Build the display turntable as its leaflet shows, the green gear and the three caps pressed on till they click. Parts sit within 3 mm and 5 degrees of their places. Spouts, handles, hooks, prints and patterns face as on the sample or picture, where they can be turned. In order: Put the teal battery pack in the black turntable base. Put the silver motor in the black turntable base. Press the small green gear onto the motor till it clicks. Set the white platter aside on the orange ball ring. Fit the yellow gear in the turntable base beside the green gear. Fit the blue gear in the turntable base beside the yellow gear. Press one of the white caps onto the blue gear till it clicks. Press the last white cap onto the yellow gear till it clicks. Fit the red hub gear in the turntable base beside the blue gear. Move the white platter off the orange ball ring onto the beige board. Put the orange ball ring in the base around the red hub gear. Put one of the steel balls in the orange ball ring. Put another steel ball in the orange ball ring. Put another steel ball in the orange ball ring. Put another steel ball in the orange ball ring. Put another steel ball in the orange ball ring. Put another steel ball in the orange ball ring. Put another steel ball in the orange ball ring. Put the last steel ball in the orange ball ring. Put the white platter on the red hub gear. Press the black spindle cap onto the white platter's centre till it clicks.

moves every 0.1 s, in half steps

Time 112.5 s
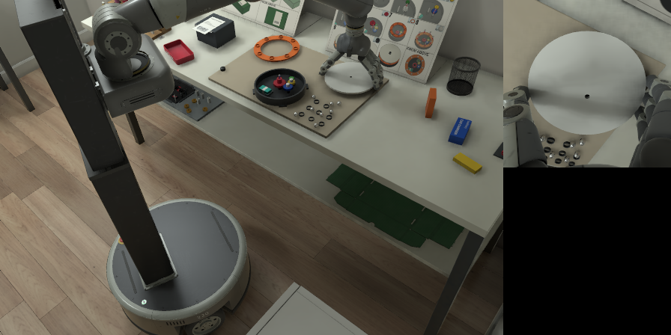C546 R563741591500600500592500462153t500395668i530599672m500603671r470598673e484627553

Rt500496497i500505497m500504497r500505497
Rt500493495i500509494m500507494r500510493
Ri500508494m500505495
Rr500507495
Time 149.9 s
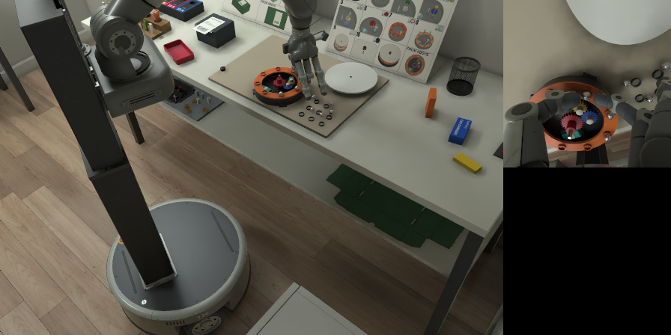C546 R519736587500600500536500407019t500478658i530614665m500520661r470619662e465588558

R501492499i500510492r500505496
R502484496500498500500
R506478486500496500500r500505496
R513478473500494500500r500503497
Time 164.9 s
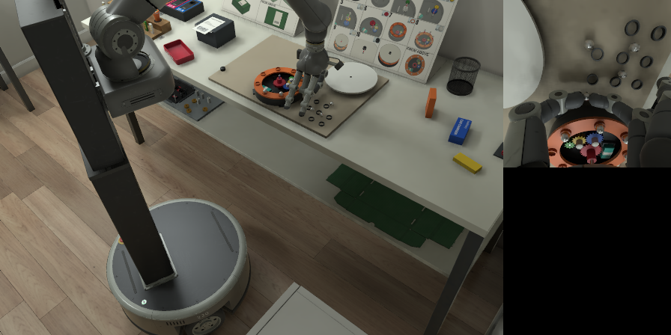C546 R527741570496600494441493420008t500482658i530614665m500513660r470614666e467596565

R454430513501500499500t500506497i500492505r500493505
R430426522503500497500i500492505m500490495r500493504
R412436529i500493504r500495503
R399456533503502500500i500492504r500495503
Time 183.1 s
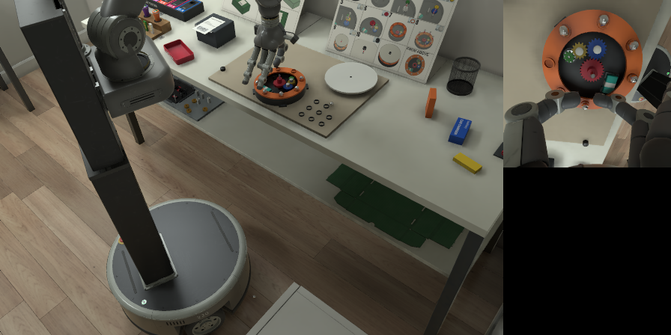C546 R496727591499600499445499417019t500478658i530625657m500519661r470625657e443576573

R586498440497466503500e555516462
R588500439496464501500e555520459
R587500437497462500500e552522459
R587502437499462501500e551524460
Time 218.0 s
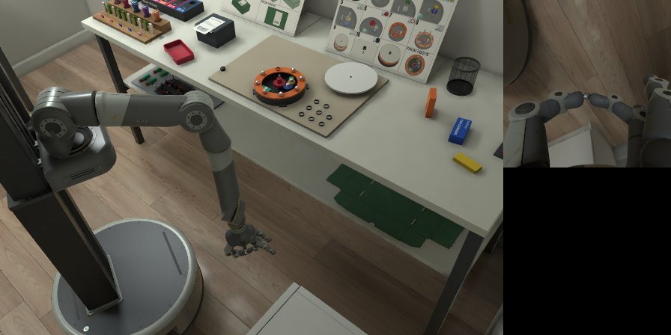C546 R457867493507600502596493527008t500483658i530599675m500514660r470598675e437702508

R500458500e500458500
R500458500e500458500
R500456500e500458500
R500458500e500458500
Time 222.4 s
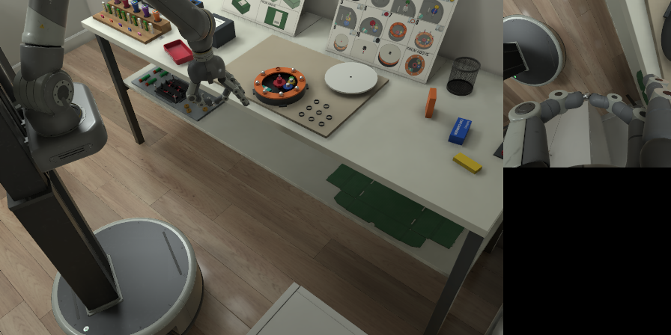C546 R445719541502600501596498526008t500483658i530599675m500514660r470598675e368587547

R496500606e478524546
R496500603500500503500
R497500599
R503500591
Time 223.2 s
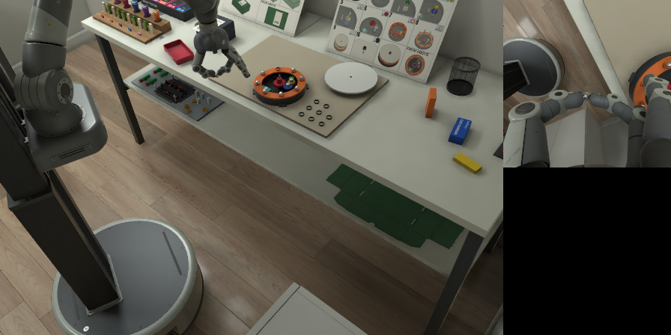C546 R446719579500600500596500526008t500483658i530599675m500514660r470598675e364597563

R502500520
hold
hold
hold
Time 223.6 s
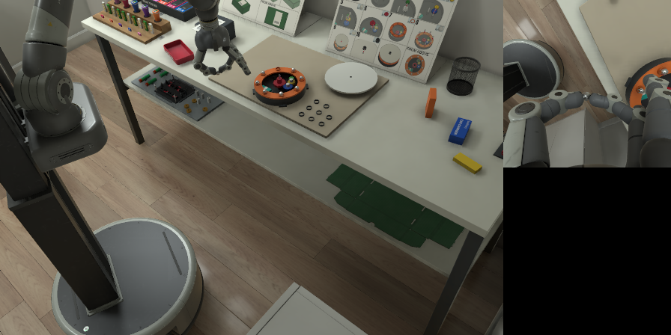C546 R446719582500600500596500526008t500483658i530599675m500514660r470598675e364598564

hold
hold
B507500500
B519500500
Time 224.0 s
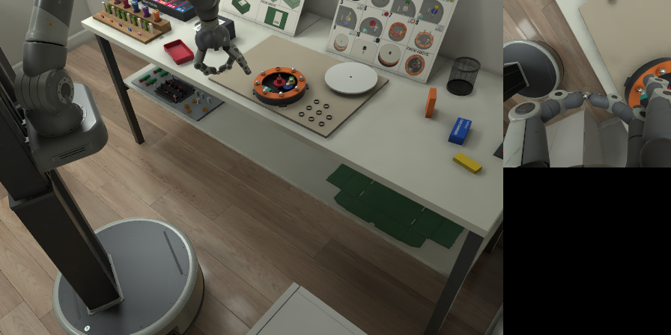C546 R447719582501600500596499527008t500483658i530599675m500514660r470598675e365598564

B533500500
B544500500
B553500499
B559500499
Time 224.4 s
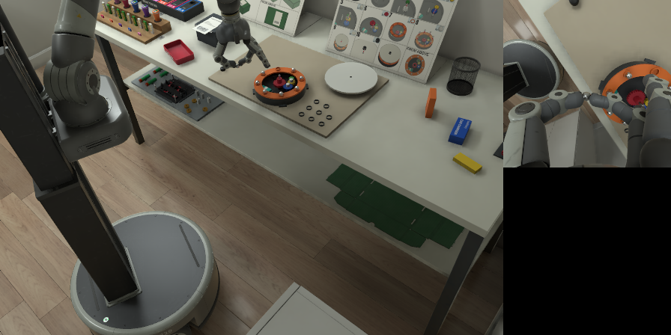C546 R466719591501600500596499526008t500483658i530599675m500514660r470598675e381598572

B561500500
B560500500
B555500500
B548500500
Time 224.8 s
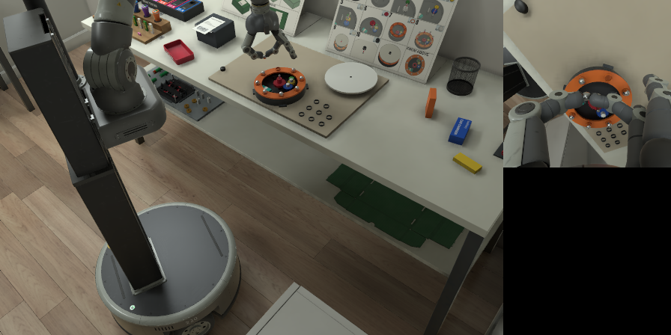C546 R490719603500600500596500526008t500483658i530599675m500514660r470598675e405598583

B538500500
B526500499
B513500500
hold
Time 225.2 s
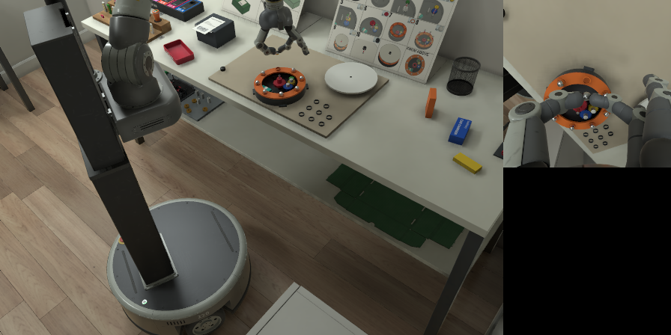C546 R499719607500600500596500526008t500483658i530599675m500514660r470598675e416598588

hold
hold
hold
hold
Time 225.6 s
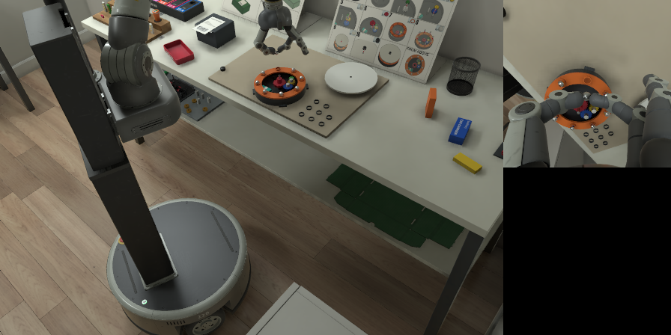C546 R498719607500600500596500526008t500483658i530599675m500514660r470598675e416598588

hold
R501506499
R504514499500502500500
R504526499
R501534499
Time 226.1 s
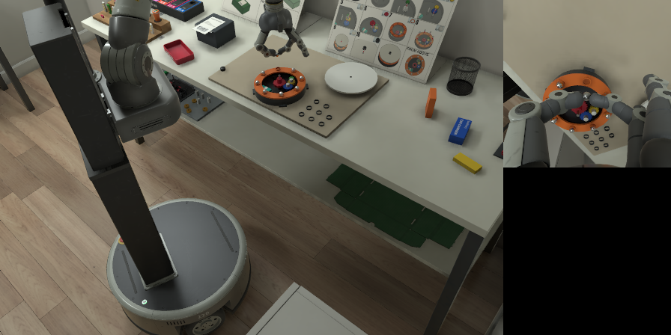C546 R498721607500600500597500526008t500483658i530599675m500514660r470598675e417600590

R500540497
R500540500
R500536500
R500530500
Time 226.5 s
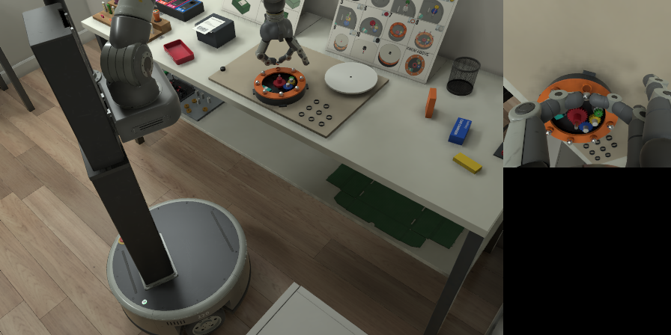C546 R499731606500600500597500526008t500483658i530599675m500514660r470598675e420603592

R499522499
R500514500
R500508500
R500506500
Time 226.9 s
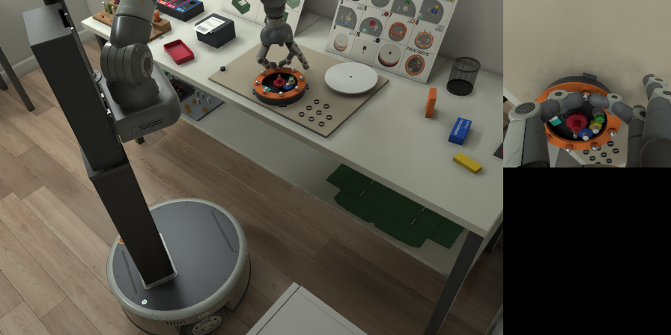C546 R499735606500600500597500526008t500483658i530599675m500514660r470598675e421605593

hold
hold
R500500500
hold
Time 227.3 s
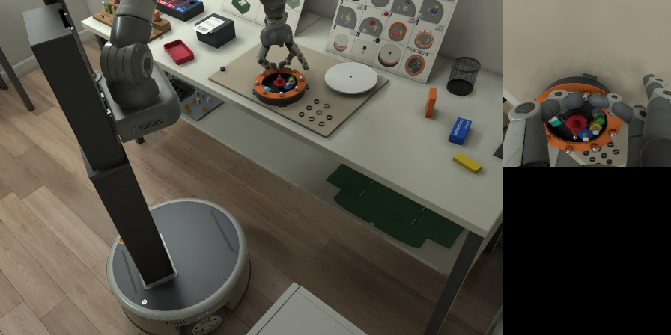C546 R499735606500600500597500526008t500483658i530599675m500514660r470598675e421605593

hold
Ri500499500m500495497
Rt500502499m500498499
Rt500499500i500501500m500501500
Rt500498500i500501500m500502500
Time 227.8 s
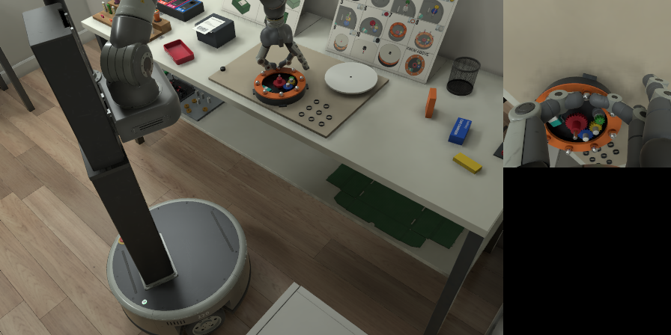C546 R499735606500600500597500526008t500483658i530598675m500514660r470598675e421605593

Rt500497500m500503500
Ri500508495m500503500r500509495
Rt500499500i500514492r500515491
R500494500i500515491r500516490
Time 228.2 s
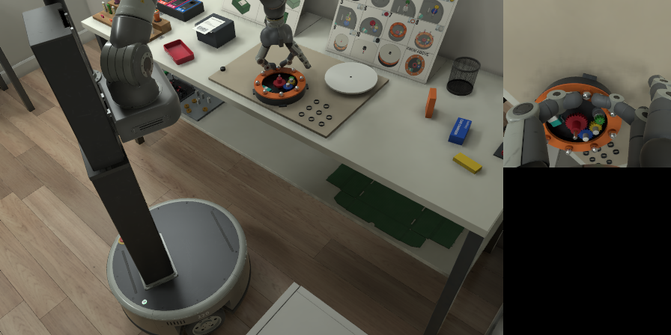C546 R499735606500600500597500526014t500480658i530608670m500517660r470608670e421605593

R501486499i500514490r500514490
R513476496i500509493r500512491
R530470494r500510492
R554476487i500506495e528512498
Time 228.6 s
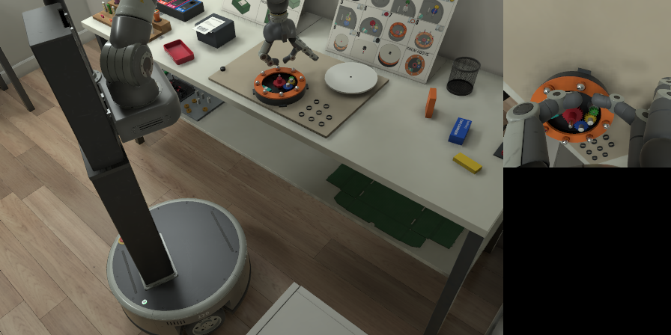C546 R502730606500600500597500526014t500480658i530617664m500517660r470621660e422604592

R578488481r500503497
R597498477i500505496
R610500473500502500500i500505496r500501499
R617500469i500505496r500504497
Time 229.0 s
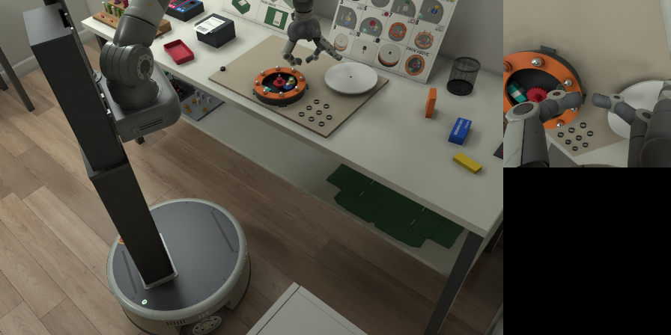C546 R522729601500600500597500525014t500480658i530621660m500517660r470622660e436612591

R617500472i500503497
R615502473r500502498e584562475
R614502472e584568470
R603504474i500501499e579564464
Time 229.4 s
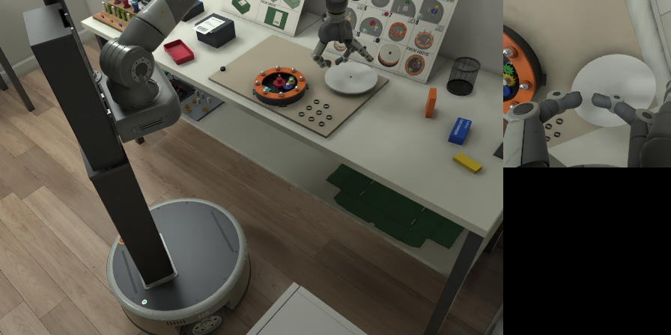C546 R550729594499600499597501525014t500480658i530624657m500517660r470625657e456626585

R588508477e569562462
R564508486
R540508493
R520502498
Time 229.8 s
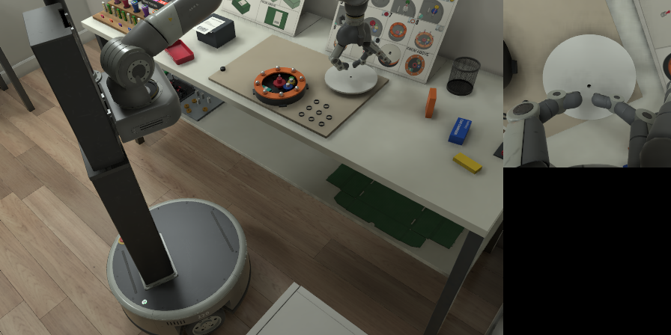C546 R563731591500600500597501525014t500480658i530624657m500517660r470625657e468637578

hold
hold
R499500501
hold
Rt500493505m500507505
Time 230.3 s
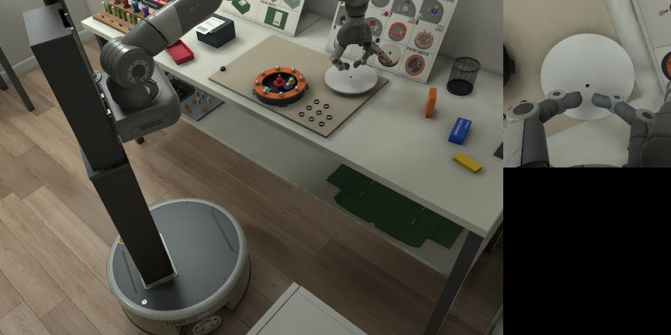C546 R563731591500600500597500525014t500480658i530624657m500517660r470625657e468638578

Rt500466515i500498501m500534515r500498501
Rt500429512i500496502m500567514r500496502
Rt500415498m500582500r500497501
Rt500427484i500497502m500563491r500496502
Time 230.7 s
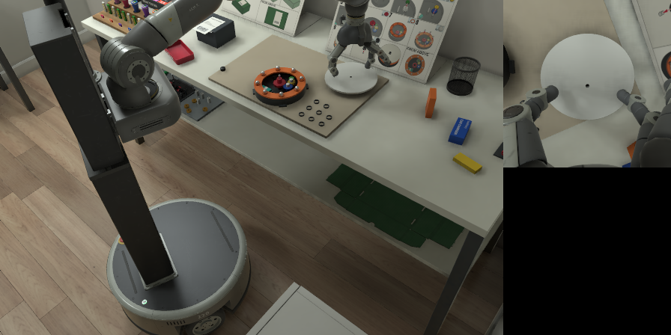C546 R563731591500600500597500525129t500425674i530620659m500577677r470621659e468637578

Ri500498501m500538486r500498501
Rm500520489
Ri500499500
Rt500502502i500498501m500502498r500498501
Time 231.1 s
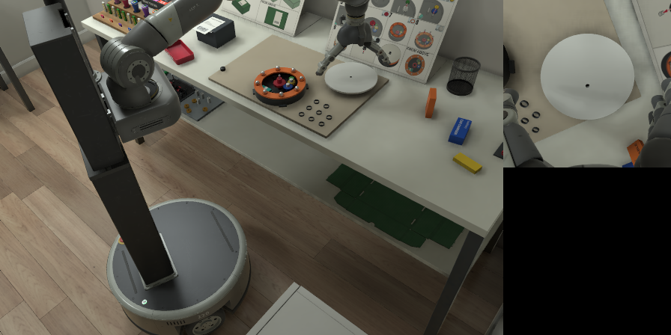C546 R563731591500600500597500525153t500382657i530618660m500617662r470619660e468637578

R500506500t500505505i500494503m500496502r500494503
R500516500m500495502
R500526500i500495502m500496502r500495502
R500532500t500503502i500499500m500499500r500499500
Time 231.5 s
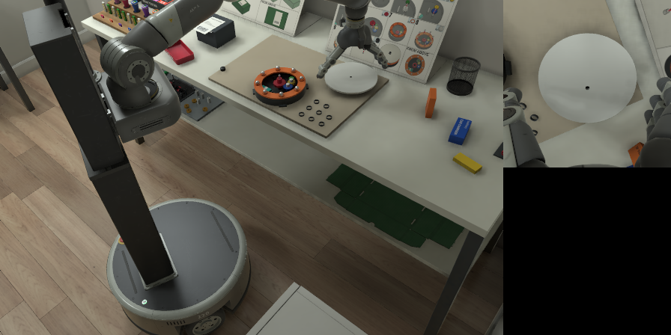C546 R563734591500600500597500525153t500386661i530612663m500612663r470613663e469639578

R500532500t500501501i500499501m500499501r500498501
R500528500
R500520500i500499501
R500512500m500499500
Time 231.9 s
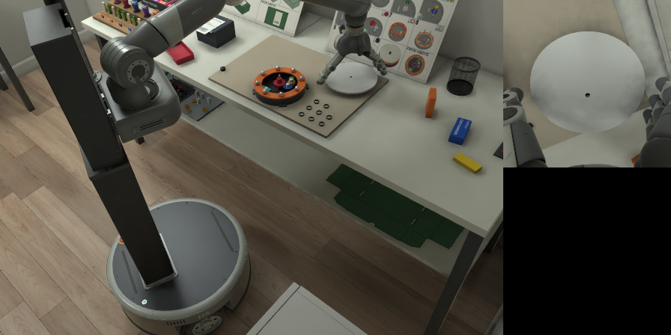C546 R563740591500600500597500525153t500387662i530612664m500612664r470611664e470642578

R500506500
hold
hold
Rt500504503i500497502m500499501r500499501
Rt500512509i500489509m500491508r500490508
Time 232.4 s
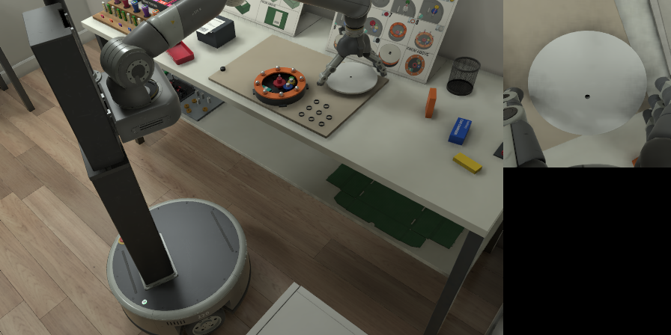C546 R563741591500600500597500525153t500387663i530611664m500611664r470611664e470642578

Rt500514510i500487510m500489509r500488509
Rt500514509i500486509m500487509r500488509
Rt500508505i500491505m500486508r500487508
Rt500502501i500492504m500497501r500498501
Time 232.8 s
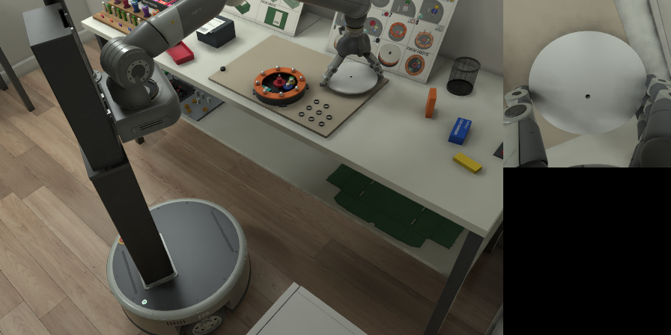C546 R563741591500600500597500525153t500398670i530598674m500603672r470600673e470642578

Rt500506503i500497501m500496502
Rt500511505i500497501m500495502r500499500
Rt500515507i500496502m500492504r500496502
R500494500t500514507i500495503r500495502
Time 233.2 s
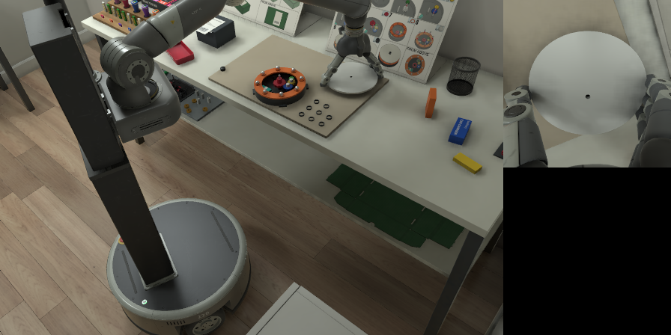C546 R563741591500600500597500525153t500398670i530598674m500603671r470600673e470642578

R499486499i500494503
R490470498t500512506i500493503m500491504
R475452499
R455442499500502500500
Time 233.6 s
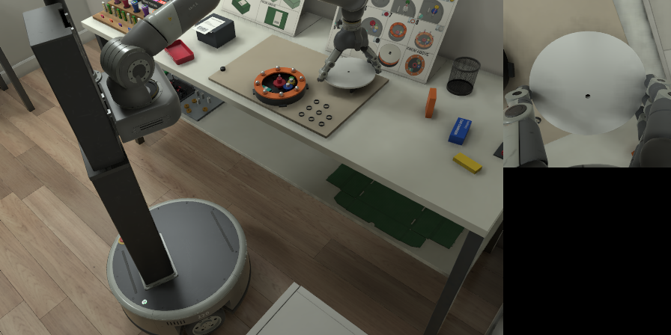C546 R559733591501600500597499525153t500398671i530598674m500602671r470600672e467636579

R435446495
R420458494e433424528
R408474493
R404488495
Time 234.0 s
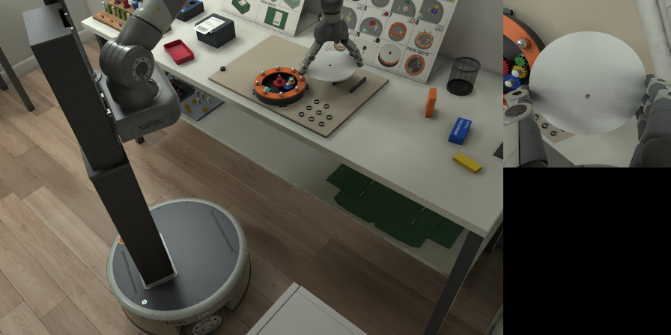C546 R541726590501600501597499524153t500398671i530598674m500602671r470600672e452619584

R403496493
R404500492
R403500493e433454508
R403500493
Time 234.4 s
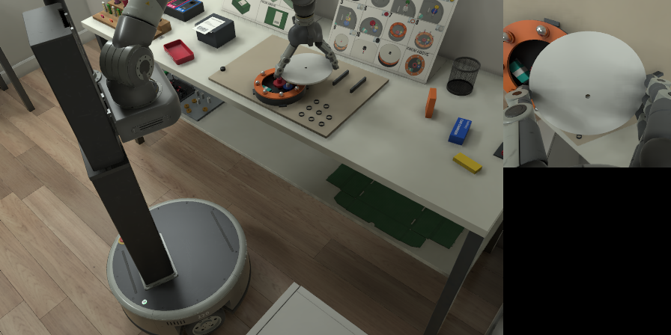C546 R520725588501600501597499524153t500398671i530598674m500602671r470600672e437606586

R404500495i500495502
R414502494499502501500
R428508494
R448510497
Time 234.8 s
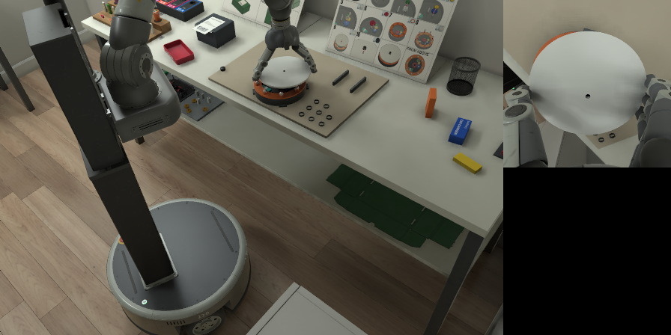C546 R503726587501600500597499523153t500398671i530598674m500602671r470600672e424597584

R468508498
R484504498
R494500500500500503500
hold
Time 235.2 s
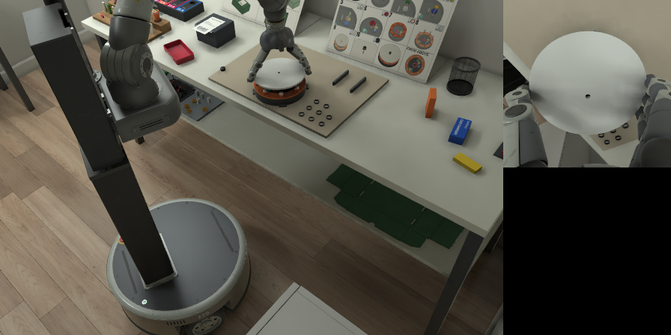C546 R499727587500600500597500523153t500398671i530598674m500602671r470600672e422596584

hold
R500502500
R500504500
R500506500
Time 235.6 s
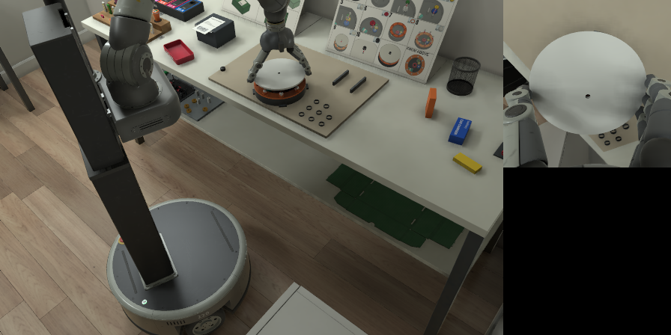C546 R499728587500600500597500523153t500398671i530598674m500602671r470600672e422596584

R500508500
R500510500
R500510500
R500512500e501510510
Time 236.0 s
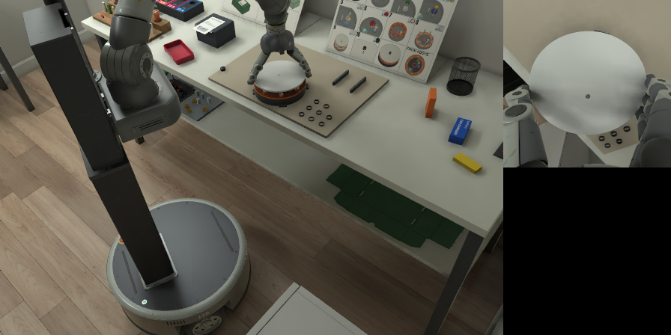C546 R499730587500600500597500523153t500398671i530598674m500602671r470600672e423597585

R500512500
R500508500m500490505
R501504499
hold
